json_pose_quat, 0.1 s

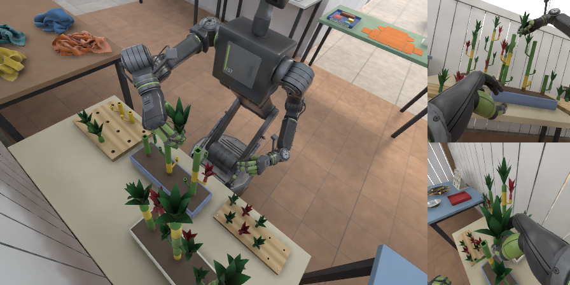R 541 103 416, -33 55 -77, 84 55 3, 16, tips 15 30 124, 24 59 125, 7 64 125, -10 43 56, -22 41 51. L 269 213 74, 57 -74 -35, -76 -32 -56, 28, tips 14 -25 125, 24 -68 125, 6 -69 125, -10 -41 66, -21 -40 59. Base. Camera 801 367 872, -53 -31 -79, -64 76 13
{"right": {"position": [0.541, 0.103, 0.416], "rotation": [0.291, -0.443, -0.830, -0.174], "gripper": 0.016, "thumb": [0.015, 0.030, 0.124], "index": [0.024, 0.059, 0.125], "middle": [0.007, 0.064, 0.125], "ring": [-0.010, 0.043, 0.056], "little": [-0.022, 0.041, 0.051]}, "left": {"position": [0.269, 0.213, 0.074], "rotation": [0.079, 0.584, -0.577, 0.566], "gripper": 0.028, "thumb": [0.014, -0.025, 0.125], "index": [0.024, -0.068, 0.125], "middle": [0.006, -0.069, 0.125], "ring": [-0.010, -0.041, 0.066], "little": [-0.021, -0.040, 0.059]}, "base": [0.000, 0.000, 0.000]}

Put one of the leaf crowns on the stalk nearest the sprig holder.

{"right": {"position": [0.531, 0.121, 0.413], "rotation": [0.288, -0.448, -0.829, -0.169], "gripper": 0.001, "thumb": [0.016, 0.039, 0.122], "index": [0.023, 0.056, 0.124], "middle": [0.006, 0.059, 0.123], "ring": [-0.010, 0.043, 0.055], "little": [-0.021, 0.041, 0.051]}, "left": {"thumb": [0.015, -0.025, 0.124], "little": [-0.021, -0.039, 0.059]}}
